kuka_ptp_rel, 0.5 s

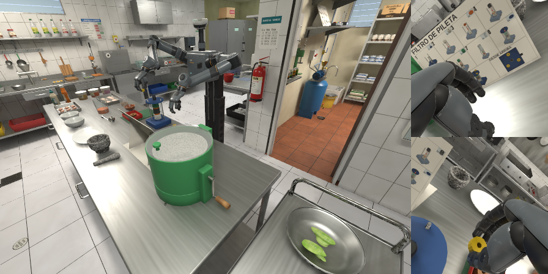R joints 114 62 -116 114 68 -51 88, 621 -106 295, -1 1 -100, 100 -4 -1, 21, tips 17 29 123, 25 66 124, 6 66 124, -13 42 57. L joints 69 84 -87 124 43 -56 85, 574 253 197, 0 0 -100, -99 -17 0, 43, tips 17 -17 123, 26 -76 125, 6 -76 125, -13 -40 67. Torso joints 789. Base. Camera 1233 1224 656, -60 -62 -51, -70 71 -3

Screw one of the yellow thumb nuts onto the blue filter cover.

R: PTP_REL {A1 -0.79, A2 -15.10, A3 4.12, A4 -10.78, A5 4.75, A6 -6.35, A7 8.34}
R: GRIP(6.8)
L: PTP_REL {A1 0.07, A2 -0.05, A3 0.02, A4 0.30, A5 -0.16, A6 -0.35, A7 0.23}
L: GRIP(43.0)
